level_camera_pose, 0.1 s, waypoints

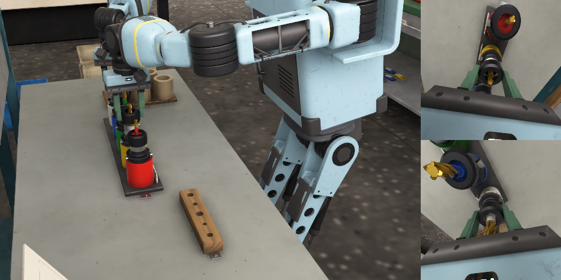R -295 586 1432, 0 100 0, -100 0 0, 49. L -213 561 1176, 0 100 0, -94 0 -34, 50. Base. Camera 727, 0 48 88, 100 0 0
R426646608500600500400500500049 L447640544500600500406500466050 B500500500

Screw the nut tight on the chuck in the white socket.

R426646608499600500401499516060 L447642544500600500406500466040
